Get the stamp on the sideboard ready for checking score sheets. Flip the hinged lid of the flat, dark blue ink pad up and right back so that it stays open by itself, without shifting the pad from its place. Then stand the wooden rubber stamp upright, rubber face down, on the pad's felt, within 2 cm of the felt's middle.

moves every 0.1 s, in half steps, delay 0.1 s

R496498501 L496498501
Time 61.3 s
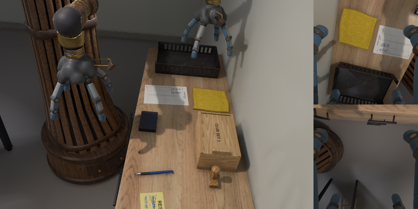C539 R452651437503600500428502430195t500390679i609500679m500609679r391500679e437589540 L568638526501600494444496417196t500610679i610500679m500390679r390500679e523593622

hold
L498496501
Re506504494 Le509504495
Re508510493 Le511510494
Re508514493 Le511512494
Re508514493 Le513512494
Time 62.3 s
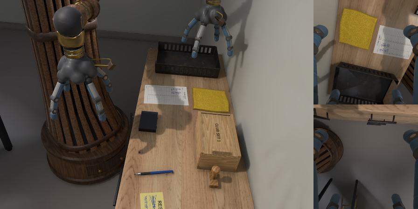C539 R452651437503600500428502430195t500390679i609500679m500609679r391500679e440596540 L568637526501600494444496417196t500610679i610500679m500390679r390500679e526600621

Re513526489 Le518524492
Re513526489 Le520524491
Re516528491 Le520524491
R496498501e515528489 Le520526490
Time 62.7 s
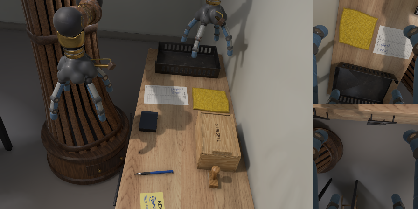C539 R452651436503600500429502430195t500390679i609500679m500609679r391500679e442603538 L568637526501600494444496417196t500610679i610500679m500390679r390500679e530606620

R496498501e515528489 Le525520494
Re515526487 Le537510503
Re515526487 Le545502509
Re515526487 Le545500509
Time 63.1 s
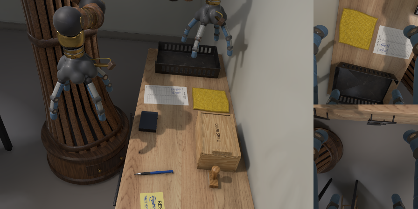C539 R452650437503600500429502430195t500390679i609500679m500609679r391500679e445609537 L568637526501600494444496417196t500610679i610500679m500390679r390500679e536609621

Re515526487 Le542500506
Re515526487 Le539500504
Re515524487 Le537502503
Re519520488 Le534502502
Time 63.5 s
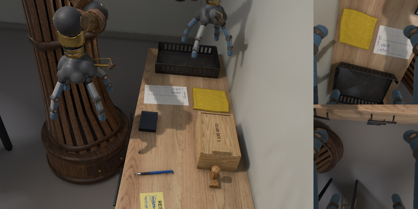C539 R452650437503600500429502430195t500390679i609500679m500609679r391500679e448615535 L568637526501600494444496417196t500610679i610500679m500390679r390500679e545610622

Re526514490 Le532504500
R498500501e531508492 Le529506499
Re531506492 Le527506498
R496500499e525502494 L498500501e522502497
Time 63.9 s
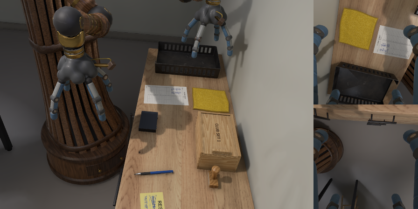C539 R452650437503600500429502430195t500390679i609500679m500609679r391500679e454618534 L568637526501600494444496417196t500610679i610500679m500390679r390500679e551611623

Re520500496 Le516502497
Re515500495 Le512500498
hold
R498500501e510500497 Le508500498
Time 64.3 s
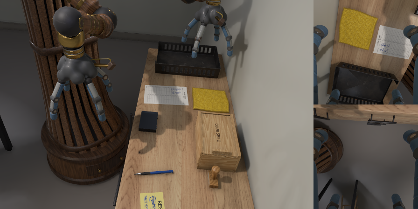C539 R452651436503600500428502430195t500390679i609500679m500609679r391500679e457619533 L568638526501600494444496417196t500610679i610500679m500390679r390500679e553612623

hold
hold
hold
hold
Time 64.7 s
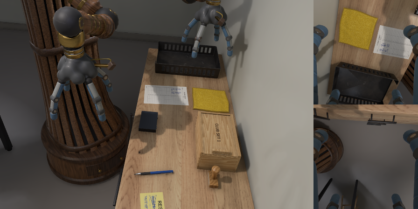C539 R452650436503600500428502430195t500390679i609500679m500609679r391500679e458619533 L568638526501600494444496417196t500610679i610500679m500390679r390500679e554612623

hold
Lt500505498i505500498m500495498r495500498
Lt500514492i514500493m500486493r486500493
Lt500523485i523500487m500477487r477500487
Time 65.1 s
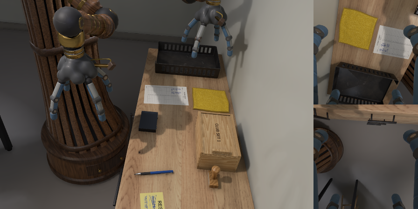C539 R452651436503600500428502430195t500390679i609500679m500609679r391500679e457619533 L568638526501600494444496417196t500612678i612500678m500388678r388500678e554612623

Lt500523483i524500485m500476485r477500485
Lr483500488
Lt500507493
Lt500501497i503500497m500497497
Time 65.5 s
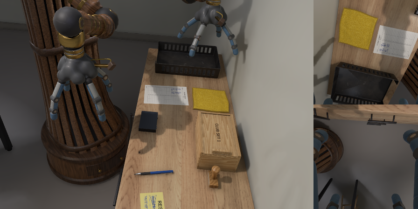C539 R452651436503600500428502430195t500390679i609500679m500609679r391500679e457619533 L568638526501600494444496417196t500637660i636500663m500364663r364500663e554612623

Lt500499499
hold
Re518480503
Re532462509
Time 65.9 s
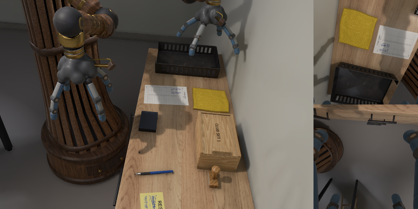C539 R452651436503600500428502430195t500390679i609500679m500609679r391500679e459617533 L568638526501600494444496417196t500637659i638500662m500362662r362500662e554612623

Re535452510
Re532450509
Re532450507
Re532450507
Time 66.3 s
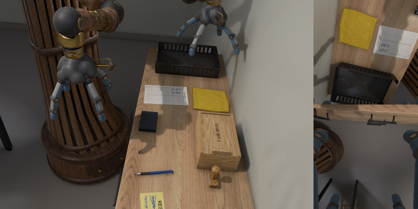C539 R452651436504600500428502430195t500390679i609500679m500609679r391500679e466607536 L568638526501600494444496417196t500637659i638500662m500362662r362500662e554612623

Re529446505
Re528442504
Re526444502
Re523446501
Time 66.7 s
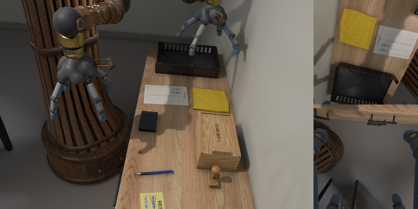C539 R452651436504600500429503430195t500390679i609500679m500609679r391500679e471597537 L568638526501600494444496417196t500637659i638500662m500362662r362500662e554612623

Re523444499
Re522440497
Re520440496
Re517440493
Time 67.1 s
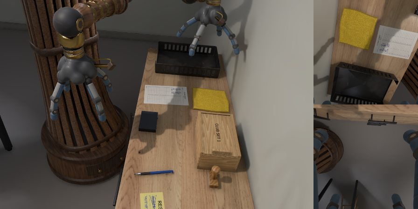C539 R452651436504600500429502430195t500390679i609500679m500609679r391500679e477581537 L568638526501600494444496417196t500637659i638500662m500362662r362500662e554612623

Re515442493
Re513442494
Re511438488
R498500501t500501500i499500500m500499500r501500500e508442487 L496498499
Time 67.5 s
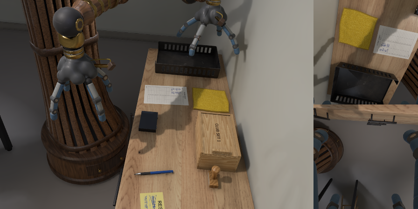C539 R452651436503600500428502430195t500390679i609500679m500609679r391500679e480568535 L568638526501600494444496417196t500637659i638500662m500362662r362500662e554612623

R510500486500494500500t500507500i494500500m500494500r506500500e504462480 L479502498500506500500e509484503
R525498467500488500500t500512500i488500500m500488500r512500500e499488471 L455506496502516499500e521466514
R542500449500484500500t500511500i489500500m500489500r511500500e496504459 L433514494504520499500e530450514
R559502435498482501500t500508500i489500500m500489500r511500500e493508452 L415520491503522501500e535438510
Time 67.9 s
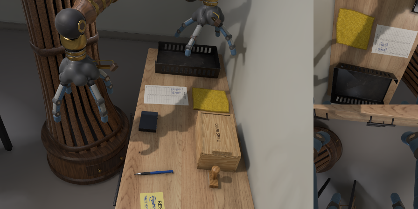C539 R455651433503600500432502427186t500397679i603500679m500603679r397500679e480563532 L564639526501600495440496420196t500637659i638500662m500362662r362500662e556609625

R571504433498482501500t500505500i489500500m500489500r511500500e490508449 L405522490503522501500e537432503
R578508442500482500500t500505500i489500500m500489500r511500500e491510452 L403524493503520503500e529440493
R586512460499482498500t500506500i489500500m500489500r511500500e491512465 L403528493503520503500e512474477
R591518482497482499500t500507500i491500500m500491500r509500500e494514481 L405530492503522503500e497506465
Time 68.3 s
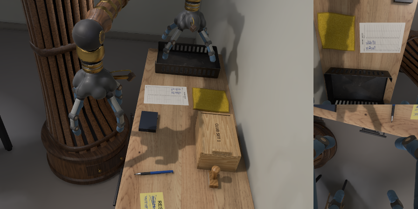C539 R472652418502600501444502417160t500408679i587500679m500587679r413500679e478565520 L542645524501600498427499432196t500637659i638500662m500362662r362500662e564595624

R590524511497482499500t500508500i496500500m500496500r504500500e499518504 L405532490503522503500e490522461
R584528539497482499500t500508500i497500500m500497500r503500500e502520527 L407534492503522503500e489524457
R571532559497482499500t500499500i495500500m500495500r505500500e506520544 L407538492503522501500e486524456
R559534574499482498500t500497500i501500500m500500499r500500499e505522555 L410542493503522501500e484526455
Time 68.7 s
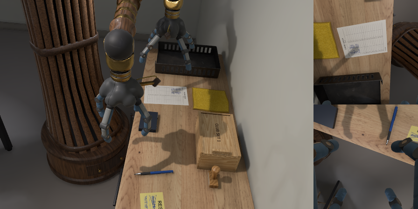C539 R492658422501600500456501410145t500417679i581500679m500581679r419500679e479568525 L522653522499600500416499445196t500637659i638500662m500362662r362500662e561599615

R546534580499482498500t500502500i499500500m500499500r501500500e506512559 L412544492503520501500e482526455
R539536584500482500500t500508500i492500500m500492500r508500500e509480554 L415548491503520501500e482526455
R534534586500482500500t500503500i500500499m500501500r499500500e511450547 L417550491503522501500
R530536589500482500500t500502500i501500500m500501500r498500500e506470553 L420556492503522501500
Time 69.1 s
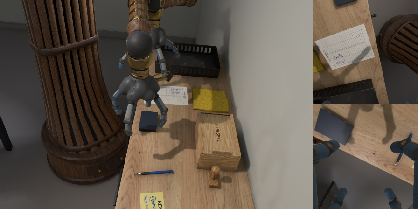C539 R501665437501600500467501406141t500418679i579500679m500579679r422500679e480567536 L506662520499600502409500457196t500637659i638500662m500362662r362500662e558603608

R524538589500482500500e498516561 L422560493503520501500
R520542588500482500500i502500500m500502500r498500500e493534565 L427564494503520501500
R514544577500482500500e492526555 L437560495503522501500
R510544564501482502500 L448556495503522501500
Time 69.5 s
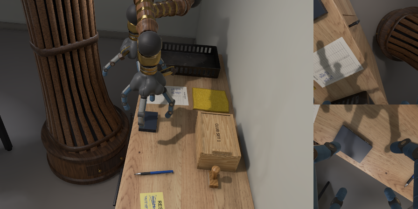C539 R508675459501600500482500402140t500420679i579500679m500579679r420500679e480567554 L488677519499600506403501475196t500637659i638500662m500362662r362500662e551610595

R505540542501484502500 L461544496501518502500
R502534525500486500500 L472532496501516502500
R499522511 L485518499500510500500
R497508503500496500500 L494506500
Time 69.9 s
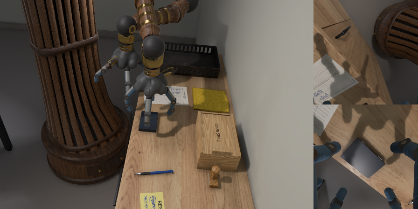C539 R510684467500600500493500400140t500420679i580500679m500580679r420500679e479572558 L480686518499600507401500488196t500637659i638500662m500362662r362500662e548613591

hold
hold
hold
hold
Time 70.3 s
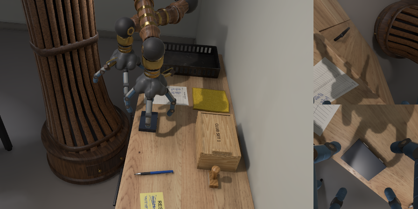C539 R510684467500600500494500400140t500420679i580500679m500580679r420500679e479572558 L480686518499600507401500489196t500637659i638500662m500362662r362500662e548613592

hold
R496496499 L496498499
hold
L496498501
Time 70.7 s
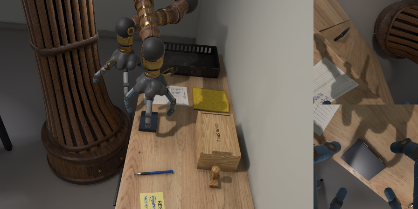C539 R509684467500600500494500400140t500420679i580500679m500580679r420500679e479572558 L480686518499600507401500489196t500637659i638500662m500362662r362500662e548613591

hold
hold
hold
Le488520510
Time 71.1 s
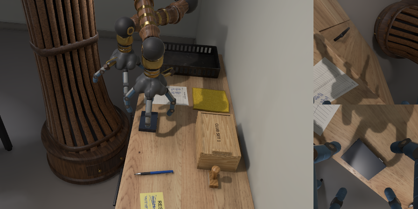C539 R509684467500600500494500400140t500420679i580500679m500580679r420500679e479572558 L480686518499600507401500489196t500637659i638500662m500362662r362500662e548613591

Le475542521
R496498501 Le468550525
Le465548522
Le464546520
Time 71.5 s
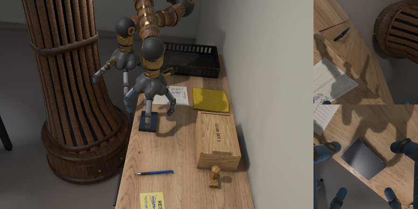C539 R509684467500600500494500400140t500420679i580500679m500580679r420500679e479572558 L480686518499600507401500489196t500637659i638500662m500362662r362500662e542623596

Le464544518
Le461542517
Le459540517
Le459540515
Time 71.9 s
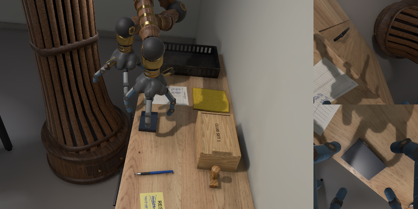C539 R509684467500600500494500400140t500420679i580500679m500580679r420500679e479572558 L480686518499600507401500489196t500637659i638500662m500362662r362500662e535630600

Le458538513
Le457536511
Le457534510
R496504501t500505500i496500500m500496500r504500500 L497500499e466526506
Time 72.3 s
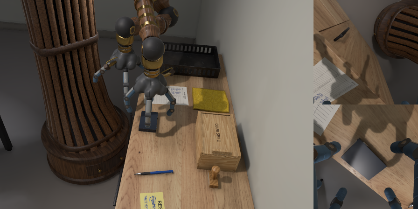C539 R509684467500600500494500400140t500420679i580500679m500580679r420500679e479572558 L480686518499600507401500489196t500637659i638500662m500362662r362500662e524641604

R497520503i495500500m500495500r505500500 L499502498e492504501
R497534505502502499500i495500500 L501504497e515488495
R497540503t500503500i495500500m500495500r505500500 L505508494e522482491
R497536503499500498500i495500500m500495500r505500500 L506508492e517488493
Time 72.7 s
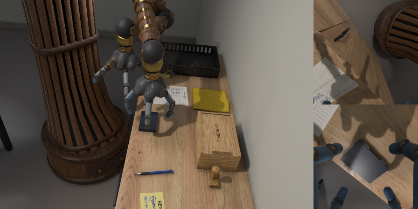C539 R509689467500600501493501400131t500424679i575500679m500575679r424500679e478575557 L481687517499600507401500488196t500637659i638500662m500362662r362500662e524640603

R495530504t500504500i495500500m500495500r505500500 L506508492e502500499
R497520503t500504500i495500500m500495500r505500500 L506508494e492506502
R496512501t500504500i495500500m500495500r505500500e501498485 L505508496e494504502
R498508501t500504500i495500500m500495500r505500500e505490482 L505508494e502498499
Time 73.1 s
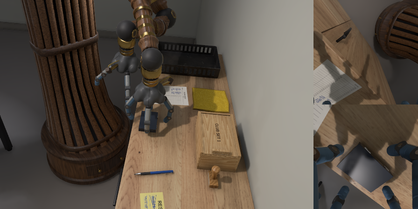C539 R509695468500600500493500400123t500428679i570500679m500570679r429500679e478578556 L482689516499600507401500489196t500637659i638500662m500362662r362500662e524641603

R498504501t500505500i495500500m500495500r505500500 L506510492500502500500e513490494
Rt500505500i495500500m500495500r505500500 L506510494e521484493
Rt500505500i495500500m500495500r505500500 L507508496e523482493
R498500501t500505500i495500500m500495500r505500500 L506508494e523482493
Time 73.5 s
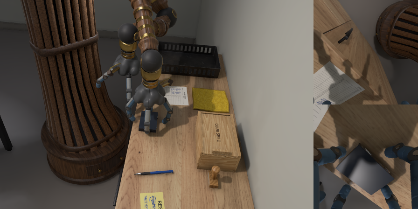C539 R509697468500600500493500400112t500434679i565500679m500565679r435500679e478577555 L484691514499600507401500489196t500637659i638500662m500362662r362500662e526639603

Rt500505500i495500500m500495500r505500500e502494487 L506508494e520482491
Rt500500499i495500500m500500499r505500500 L506508494e521480493
R497500499i495500500r505500500 L506508494e521480493
R496502501i495500500r505500500 L506508494e519484494
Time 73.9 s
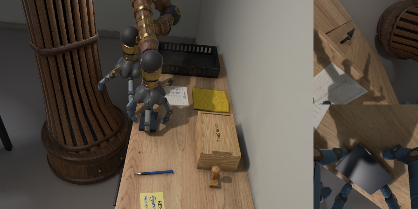C539 R509697468501600500493500400108t500436679i559500679m500564679r441500679e478575554 L486694513499600507401500489196t500637659i638500662m500362662r362500662e532634601

R496502501i495500500r506500500 L507508496e510492497
Ri495500500m500500501r506500500 L507508496e504496499
Ri495500500r506500500 L507508496
R498500501i495500500r506500500 L507508496
